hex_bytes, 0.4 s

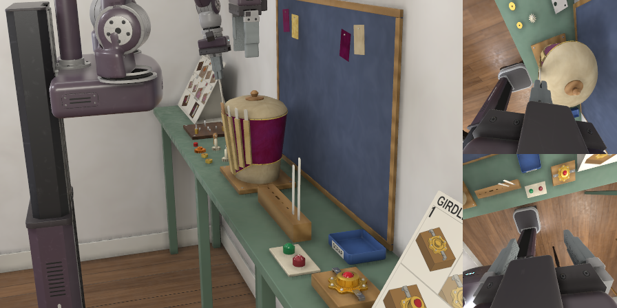R 24 200 1416, 0 100 0, 22 0 -98, 94. L -54 385 2118, 11 99 -8, 96 -13 -24, 1. Base. Camera 726, -1 30 96, 100 3 0

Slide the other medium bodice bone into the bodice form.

8067FF8018008008000008067F8B56800800800FF4800800800
